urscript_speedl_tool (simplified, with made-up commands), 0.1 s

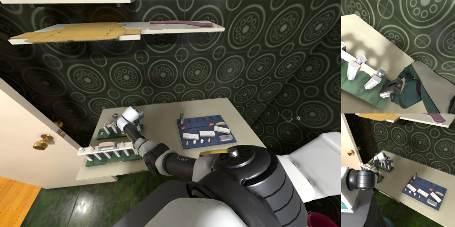R -247 655 544, 0 100 0, -11 0 99, 19, tips 16 23 124, 15 70 125, 6 45 63, -10 43 56, -22 42 51. Base. Head -38 46. Camera 764, 0 72 69, 100 0 0

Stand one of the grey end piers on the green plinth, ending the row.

speedl(in_tool([0.000, 0.000, 0.020, 0.00, 0.00, 0.00]), a=5)
rq_move(243)
set_thumb([-0.016, -0.048, 0.019])
set_index([-0.009, 0.053, 0.022])
set_middle([0.000, 0.000, 0.000])
set_ring([0.000, 0.000, 0.000])
set_little([0.000, 0.000, 0.000])
set_base([0.000, 0.000, 0.00])
set_head([0.00, 0.00])
